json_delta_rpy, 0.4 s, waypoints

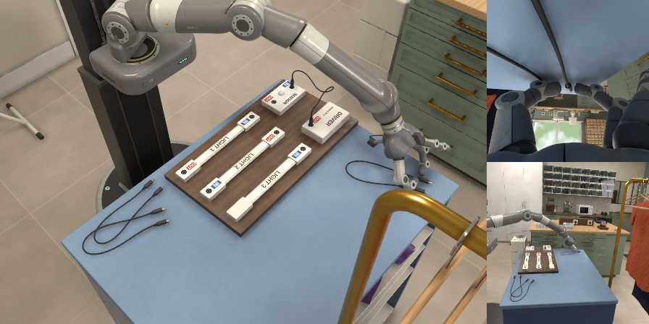R 913 300 868, 61 6 -79, -10 99 0, 21, tips 0 -23 158, 30 124 157, 0 21 160, -30 125 157. Base. Camera 1172 -621 1988, -46 43 -77, 72 70 -3

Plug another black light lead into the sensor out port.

{"arm": {"position": {"x": 0.7, "y": 0.6, "z": -5.3}, "rotation": {"roll": 0.0, "pitch": -0.1, "yaw": 0.0}, "thumb": {"thumb_x": 0.0, "thumb_y": -0.7, "thumb_z": 0.0}, "index": {"index_x": 0.0, "index_y": -0.2, "index_z": 0.3}, "middle": {"middle_x": 0.0, "middle_y": -0.1, "middle_z": 0.1}, "ring": {"ring_x": 0.0, "ring_y": 0.3, "ring_z": -0.2}}, "base": {"forward": 0.1, "left": 0.0, "turn_left": 0.0}}
